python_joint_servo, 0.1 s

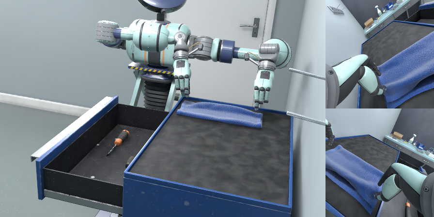R joints 107 -11 -89 88 -112 80 -81, 453 250 219, -3 21 -98, 99 13 0, 10, tips 15 28 125, 15 64 126, 6 43 75, -10 40 66. L joints 116 93 -97 105 84 -72 15, 475 528 220, 1 1 -100, -100 -4 -1, 20, tips 15 -22 124, 15 -70 125, 6 -43 74, -10 -40 66. Torso joints 322. Camera 1979 574 779, -89 -25 -38, -29 96 6
right.servo_j([1.869, -0.187, -1.554, 1.531, -1.950, 1.391, -1.418])
right.gripper.move(0.010)
right.move_thumb(0.015, 0.028, 0.125)
right.move_index(0.015, 0.064, 0.126)
right.move_middle(0.006, 0.043, 0.075)
right.move_ring(-0.010, 0.040, 0.066)
left.servo_j([2.025, 1.616, -1.691, 1.827, 1.465, -1.253, 0.258])
left.gripper.move(0.020)
left.move_thumb(0.015, -0.022, 0.124)
left.move_index(0.015, -0.070, 0.125)
left.move_middle(0.006, -0.043, 0.074)
left.move_ring(-0.010, -0.040, 0.066)
torso.move(0.322)

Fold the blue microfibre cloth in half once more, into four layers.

right.gripper.move(0.000)
right.move_thumb(0.016, 0.034, 0.123)
right.move_index(0.016, 0.059, 0.124)
right.move_middle(0.006, 0.043, 0.073)
right.move_ring(-0.010, 0.040, 0.065)
left.gripper.move(0.022)
left.move_thumb(0.015, -0.021, 0.124)
left.move_index(0.015, -0.073, 0.125)
left.move_middle(0.006, -0.043, 0.073)
